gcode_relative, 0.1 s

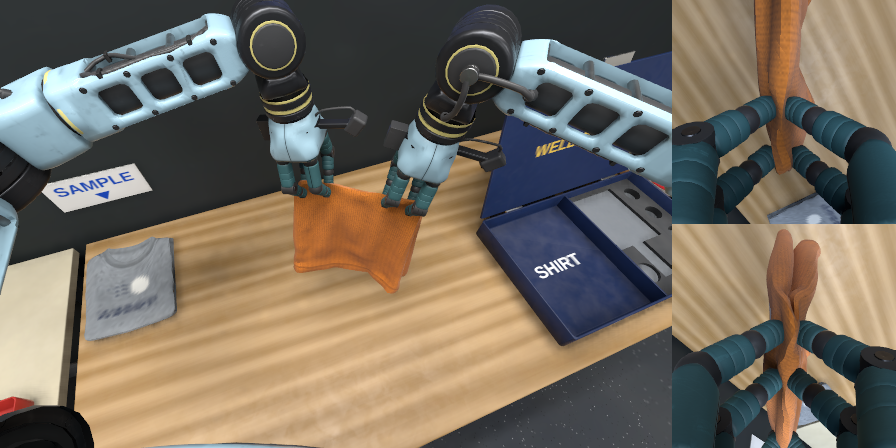R 449 -56 1159, 2 17 -98, -99 10 0, 2, tips 20 -6 130, 19 12 131, -19 9 132, -19 -8 132. L 462 74 1159, -2 -17 -99, -99 11 0, 1, tips 19 6 131, 19 -11 132, -19 -11 131, -19 11 131. Base. Head 6 54. Camera 127 7 1535, 58 6 -81, 10 -100 0

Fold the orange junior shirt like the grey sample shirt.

T1 G91 G1 X1.7 Y-0.7 Z0.2 A0.0 B-0.1 C1.5 S0.0
T2 G91 G1 X-0.6 Y-1.4 Z0.2 A0.0 B0.3 C1.5 S0.0
